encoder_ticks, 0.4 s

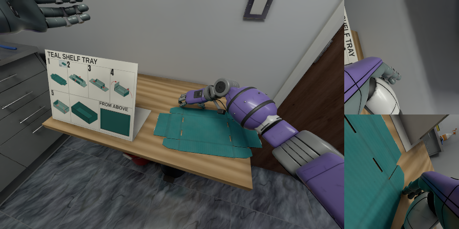R joints 81 24 -48 62 72 -51 -74, 685 -101 13, 48 -5 -88, 15 99 2, 96, tips 15 -12 123, 21 105 124, 3 106 126, -12 106 122. L joints 67 49 3 132 63 -67 129, 512 183 455, 45 -88 12, -85 -39 35, 96, tips 15 12 123, 21 -106 124, 4 -106 125, -13 -107 122. Torso joints 395. Base. Head 0 46. Camera 178 0 476, 69 0 -72, 0 -100 0
2975,2317,1502,2759,2866,1463,1210,96,15,-12,123,21,105,124,3,106,126,-12,106,122,2812,2610,2081,3545,2761,1288,3511,96,15,12,123,21,-106,124,4,-106,125,-13,-107,122,395,0,0,2048,2048,2571

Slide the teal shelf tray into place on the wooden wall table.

2945,2343,1496,2861,2922,1380,1167,96,15,-12,123,21,105,125,4,106,126,-12,106,122,2812,2610,2081,3545,2761,1288,3512,96,15,12,123,21,-106,124,4,-106,125,-13,-107,122,395,0,0,2048,2048,2571
